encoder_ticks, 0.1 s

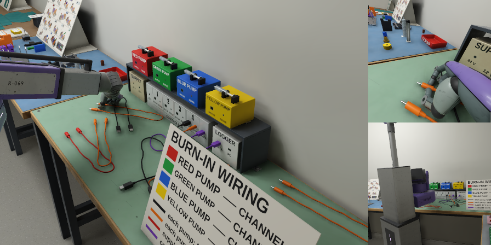R joints -45 68 146 49 -48 -38, 408 556 795, -42 19 -89, 41 91 0, 0, tips 20 36 104, 22 57 103, 7 32 74, -9 31 70, -16 30 59. Torso joints 704. Base. Camera 483 -861 1530, 16 84 -51, 98 -20 -1
1535,2819,146,2600,1500,1611,0,20,36,104,22,57,103,7,32,74,-9,31,70,-16,30,59,704,0,0,2048

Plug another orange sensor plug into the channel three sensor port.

1534,2816,147,2604,1502,1610,0,19,45,99,21,48,97,7,32,71,-9,30,66,-16,30,58,703,0,0,2048
